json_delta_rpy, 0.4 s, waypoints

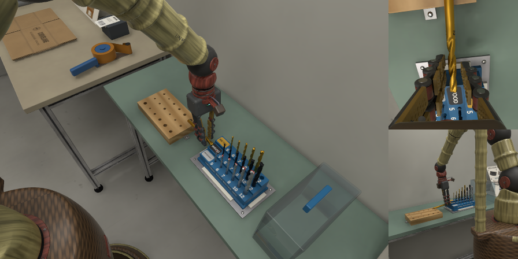R 595 177 926, 2 -13 -99, 99 16 -1, 23. Camera 360 -275 1576, 25 59 -77, 92 -40 -1

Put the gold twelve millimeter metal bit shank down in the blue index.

{"arm": {"position": {"x": -0.4, "y": -0.9, "z": -2.4}, "rotation": {"roll": 0.0, "pitch": 0.0, "yaw": 0.5}, "grip": 0.00}}
